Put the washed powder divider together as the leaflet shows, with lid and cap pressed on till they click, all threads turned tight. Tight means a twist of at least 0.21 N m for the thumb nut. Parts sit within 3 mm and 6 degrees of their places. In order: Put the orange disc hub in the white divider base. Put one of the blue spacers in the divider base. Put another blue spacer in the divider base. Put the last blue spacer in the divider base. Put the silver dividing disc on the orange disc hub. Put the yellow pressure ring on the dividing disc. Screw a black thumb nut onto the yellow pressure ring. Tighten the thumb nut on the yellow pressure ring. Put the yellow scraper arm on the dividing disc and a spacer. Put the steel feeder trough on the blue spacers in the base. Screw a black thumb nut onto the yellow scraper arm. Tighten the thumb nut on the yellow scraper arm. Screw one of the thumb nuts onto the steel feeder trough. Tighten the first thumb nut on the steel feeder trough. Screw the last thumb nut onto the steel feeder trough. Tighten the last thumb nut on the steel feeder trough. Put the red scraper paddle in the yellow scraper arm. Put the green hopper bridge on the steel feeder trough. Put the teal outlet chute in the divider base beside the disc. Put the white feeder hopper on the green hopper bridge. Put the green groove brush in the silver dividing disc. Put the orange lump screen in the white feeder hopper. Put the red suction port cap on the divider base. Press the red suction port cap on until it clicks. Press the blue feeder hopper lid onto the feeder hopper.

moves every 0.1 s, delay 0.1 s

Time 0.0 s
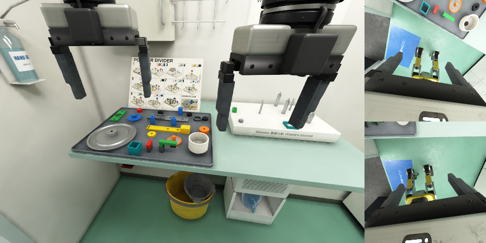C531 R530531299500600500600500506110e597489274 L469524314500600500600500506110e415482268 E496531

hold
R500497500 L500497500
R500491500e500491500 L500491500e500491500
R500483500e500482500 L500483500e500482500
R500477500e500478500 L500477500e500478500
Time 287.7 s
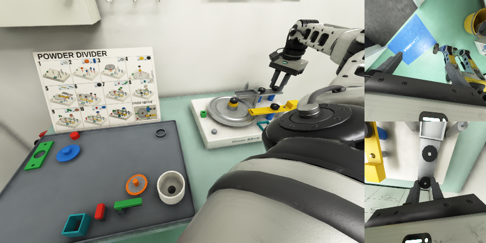C542 R603579392500600500467500594027e592523321 L393559179500600500568500573110e434520122 E453542

R501500501500553499500
R501500501500553500500
R500500501500553500500
R500500501500553500500e500501501
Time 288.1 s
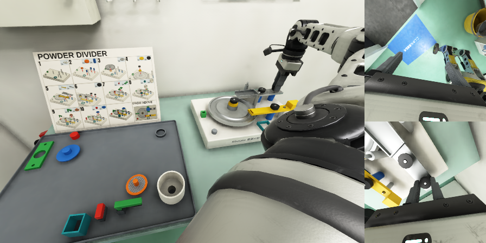C542 R603579392500600500545500590027e592522321 L393560179500600500568500573110e434520122 E453542

R500500501500553500500
R500500501500553500500
R500500501500539500500
R500500501500517500500
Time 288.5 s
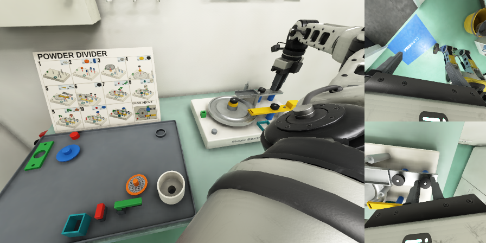C542 R603579392500600500594500533027e592522321 L393559179500600500568500573110e434521122 E453542

R500500501500504500500
hold
R500500501500500500510
R500500501500500500509
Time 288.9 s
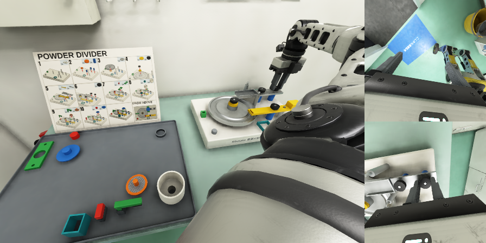C542 R603579392500600500597500525027e592522321 L393559179500600500568500573110e434521122 E453542

hold
hold
hold
R501500499500485500500
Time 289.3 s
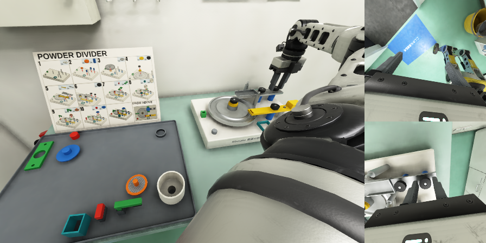C542 R603579392500600500597500525036e592522321 L393559179500600500568500573110e434521122 E453542

R500500500500464500500
R500500500500452500500
R500500500500448500500e501506501
R500500500500447500500
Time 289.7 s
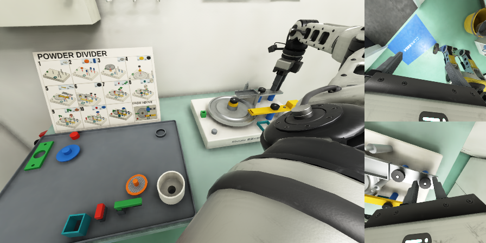C542 R604579392500600500562500578036e592523321 L393559179500600500568500573110e434520122 E453542

R500500500500447500500
R500500500500447500500
R500500500500447500500
R500500500500447500500
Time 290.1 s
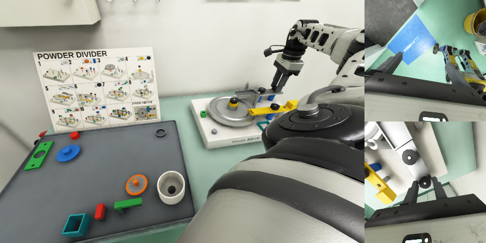C542 R603579392500600500487500599036e592524321 L393560179500600500568500573110e434520122 E453542

R500500500500447500500
R500500500500447500500
R500500500500447500500
R500500500500448500500
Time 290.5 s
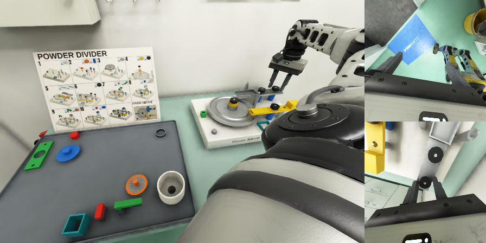C542 R603579392500600500420500560036e592524321 L393560179500600500568500573110e434520122 E453542

R500500500500448500500
R500499500500447500500e501503499
R500499500500447501500
R500500500500447501500
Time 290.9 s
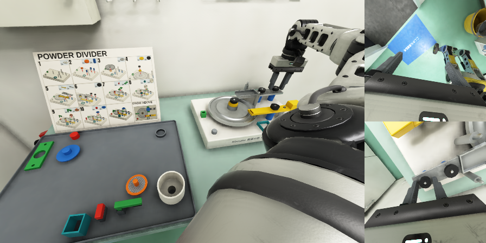C542 R603579392500600500401500485036e592524321 L393560179500600500568500573110e434520122 E453542

R501500500500447500500
R501500500500447500500
R500500500500447500500
R499500500500447500500
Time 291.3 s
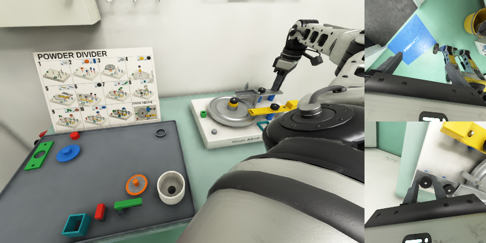C542 R603579392500600500442500418036e592524321 L393560179500600500568500573110e434520122 E453542

R500500500500448500500
R500500500500448501500e500502499
R500500500500447501500
R500500500500447500500
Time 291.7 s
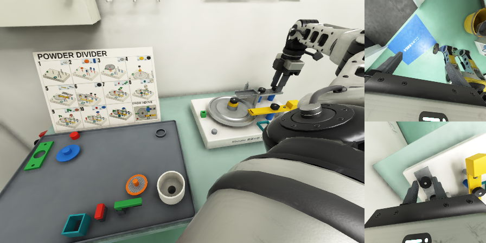C542 R603579392500600500518500402036e592524321 L393559179500600500568500573110e434520122 E453542

R500499500500447500500
R500499500500447500500
R500500500500447500500e501504499
R500500500500461500500
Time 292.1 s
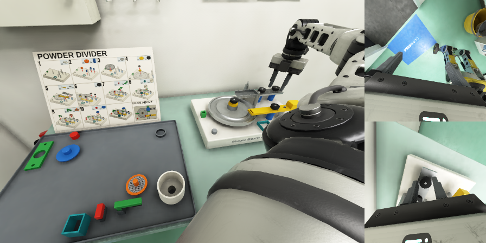C542 R604579392500600500583500444036e592525321 L393559179500600500568500573110e434521122 E453542

R500500500500483500500
R500501500500496500500
R500500500500500500480
R500500500
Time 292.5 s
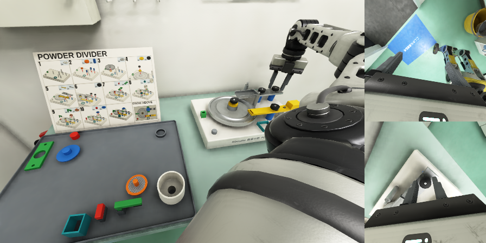C542 R603579392500600500591500458034e592525321 L393560179500600500568500573110e434520122 E453542

hold
hold
hold
R500500500500514500500
R500500500500535500500
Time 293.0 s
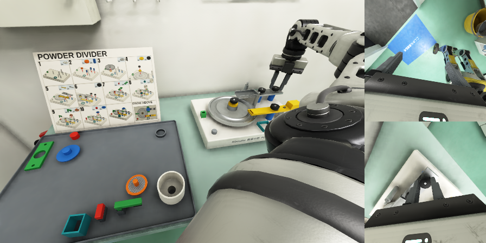C542 R603579392500600500587500450028e592525321 L393560179500600500568500573110e434520122 E453542

R500500500500549500500
R500500500500552500500
R500500500500553500500
R500500500500553500500
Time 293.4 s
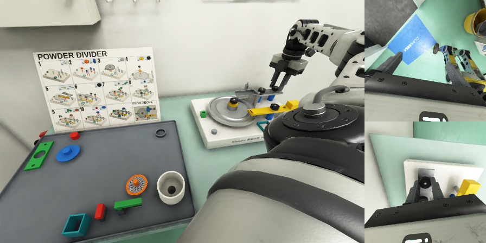C542 R604579392500600500529500404028e592525321 L393560179500600500568500573110e434520122 E453542

R500500501500553500500
R500500501500553500500
R500500501500553500500e500502500
R500500501500553500500
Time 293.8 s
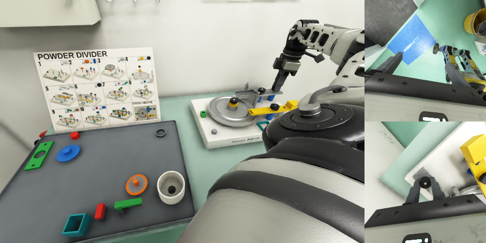C542 R604579392500600500451500413028e592524321 L393560179500600500568500573110e434520122 E453542

R500500501500553500500
R500500501500552500500
R500501501500552499500
R500501501500553500500
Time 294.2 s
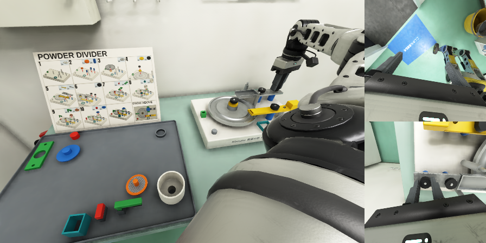C542 R603579392500600500404500473028e592524321 L393560179500600500568500573110e434520122 E453542

R500501501500553500500
R500501501500553500500e500503501
R500501501500553500500
R500501501500553500500
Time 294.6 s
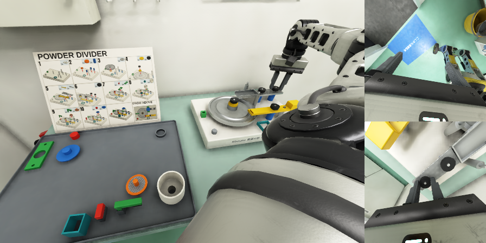C542 R603579392500600500414500551027e592524321 L393559179500600500568500573110e434520122 E453542

R500501501500553500500
R500501501500553500500
R500501501500553500500
R500501501500553500500
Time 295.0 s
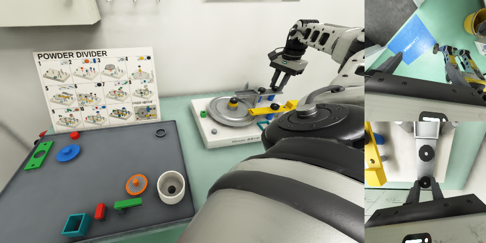C542 R603579392500600500476500597027e592523321 L393559179500600500568500573110e434521122 E453542

R500501501499553500500e499504501
R500501501499552500500
R500501501500552500500
R500501501500553500500
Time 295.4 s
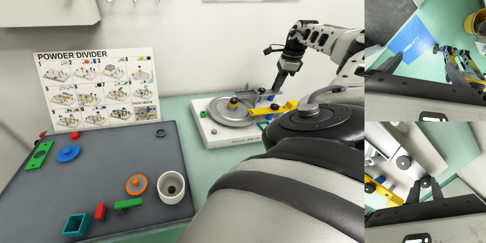C542 R603579392500600500553500585027e592524321 L393560179500600500568500573110e434521122 E453542

R500501501500553500500
R500501501500553500500
R500501501500539500500
R500501501500517500500
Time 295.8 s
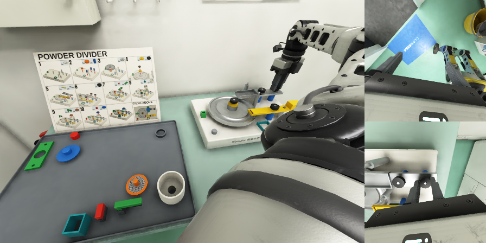C542 R603579392500600500596500529027e592523321 L393560179500600500568500573110e434521122 E453542

R500501501500504500500
hold
R500501501500500500510
R500501501500499500509
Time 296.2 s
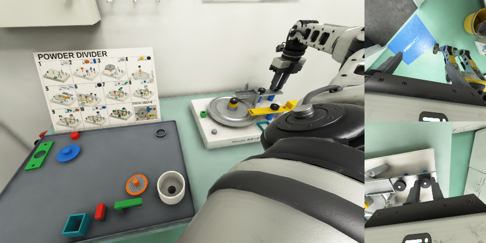C542 R603579392500600500597500525037e592522321 L393560179500600500568500573110e434520122 E453542

hold
R500499499500485500500
R500499499500464500500
R500500500500450500500
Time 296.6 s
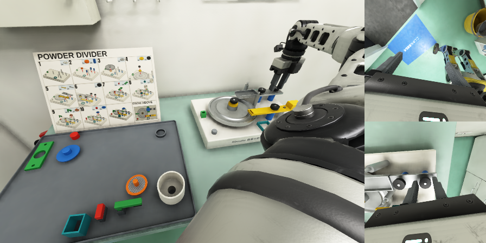C542 R603579392500600500587500549036e592522321 L393560179500600500568500573110e434520122 E453542

R500501500500445500500e501506501
R500500500500445500500
R500500500500445500500
R500500500500445500500
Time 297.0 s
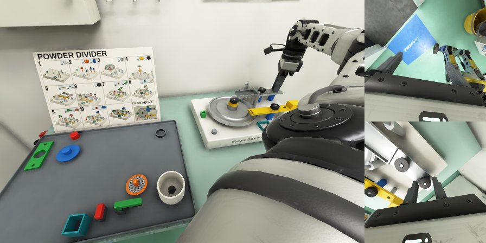C542 R603579392500600500523500597036e592524321 L393560179500600500568500573110e434520122 E453542

R500500500500445500500
R500500500500445500500
R500500500500445500500
R500500500500446500500
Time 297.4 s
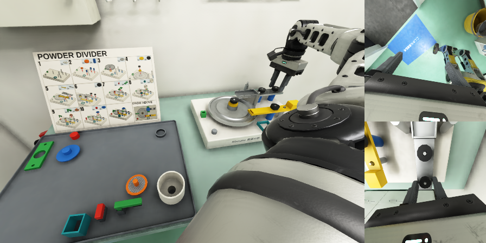C542 R603579392500600500443500582036e592524321 L393560179500600500568500573110e434520122 E453542

R500500501500446500500
R500500501500445500500
R500500500500445500500
R501500499500445500500e502504498
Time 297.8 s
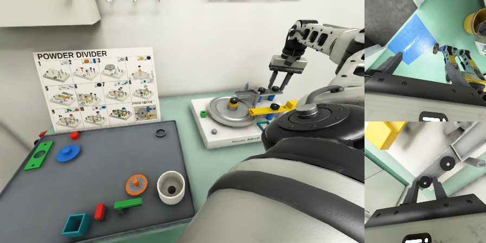C542 R603579392500600500401500514036e592524321 L393560179500600500568500573110e434521122 E453542

R501500500500445500500
R499500501500445501500
R500500500500445500500
R500500499500445500500
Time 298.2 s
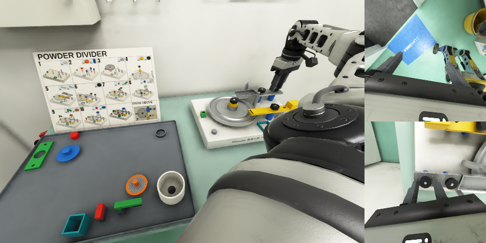C542 R603580392500600500423500436036e592525321 L393560179500600500568500573110e434520122 E453542

R500500499500446500500
R500500500500446501500
R500500500500445501500
R500500500500445500500
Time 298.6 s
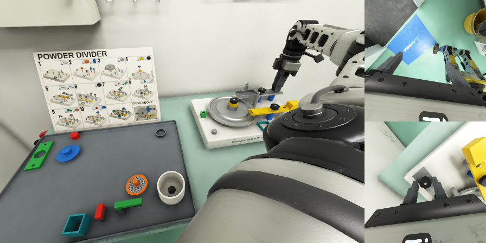C542 R603580392499600500494500400036e592524321 L393560179500600500568500573110e434520122 E453542

R500500500500445500500
R500500500500445500500
R500500500500445500500e500503501
R501500500500460500500
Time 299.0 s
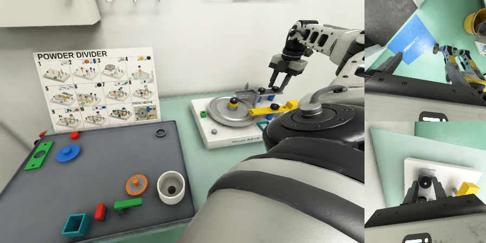C542 R603579392500600500570500428036e592524321 L393559179500600500568500573110e434521122 E453542

R500500500500482500500
hold
R500500500500500500480
hold
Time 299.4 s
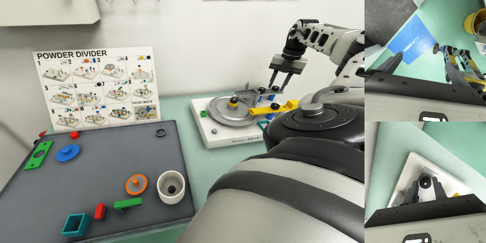C542 R604579392500600500580500441028e592524321 L393559179500600500568500573110e434521122 E453542

hold
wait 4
R500500500500505500500
R500500500500512500500
R500500500500517500500
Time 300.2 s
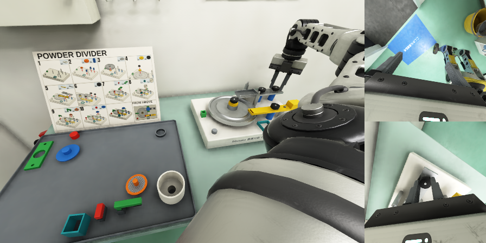C542 R603579392500600500577500436027e592524321 L393559179500600500568500573110e434521122 E453542

R500500500500518500500
R500500500500518500500
R500500500500518500500
R500500500500528500500
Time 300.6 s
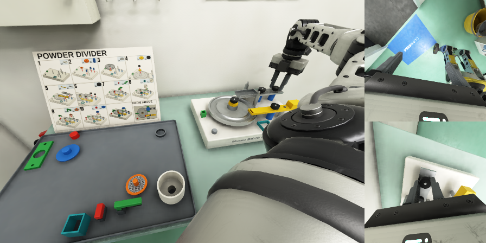C542 R604579392500600500557500418027e592524321 L393559179500600500568500573110e434521122 E453542

R500500500500542500500
R500500500500551500500e501502499
R500500501500555500500
R500500501500555500500
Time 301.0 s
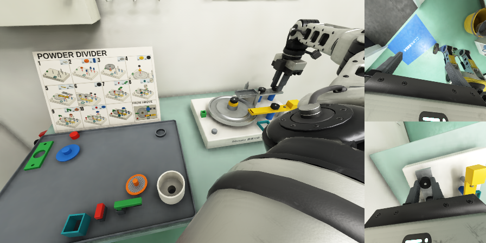C542 R604579392500600500496500400027e592525321 L393559179500600500568500573110e434520122 E453542

R500500501500555500500
R500500501500555500500
R500500501500555500500
R500500501500545500500
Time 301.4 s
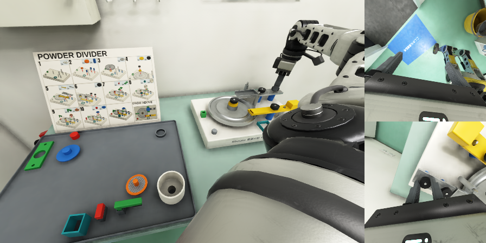C542 R603579392500600500424500436027e592524321 L393560179500600500568500573110e434520122 E453542

R500500501500531500500
R500500501500521500500
R500500501500518500500
R500500501500518500500
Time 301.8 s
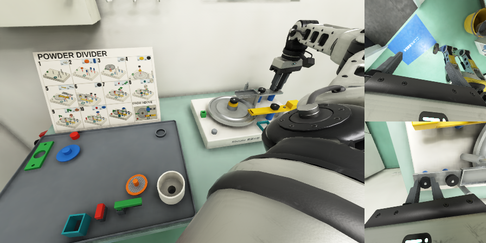C542 R603579392500600499403499476027e592524321 L393560179500600500568500573110e434520122 E453542

R500500501501519500500e502504500
R500500501501528499500
R500500501500542499500
R500500501500542500500
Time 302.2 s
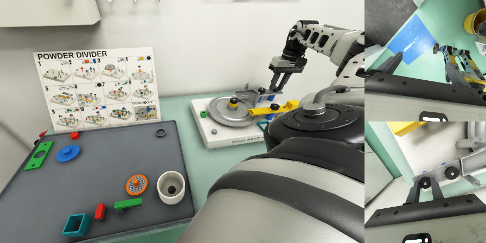C542 R603580392500600500401500514027e592525321 L393560179500600500568500573110e434521122 E453542

R500500501500530500500
R501500501500521499500
R501500501500518499500
R501500501500518500500
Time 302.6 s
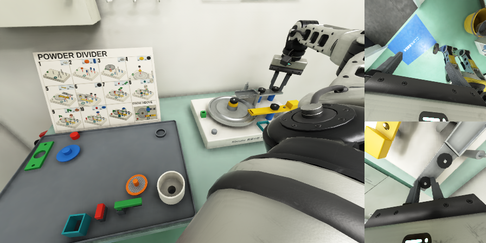C542 R603580392500600500417500555027e592524321 L393560179500600500568500573110e434520122 E453542

R501500501500518500500
R501500501500518499500
R501500501500519499500
R501500501500519499500
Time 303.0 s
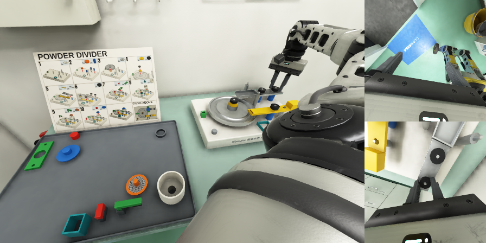C542 R603580392500600500434500575027e592524321 L393560179500600500568500573110e434520122 E453542

R501500501500519499500
R500500500500498500500
hold
hold
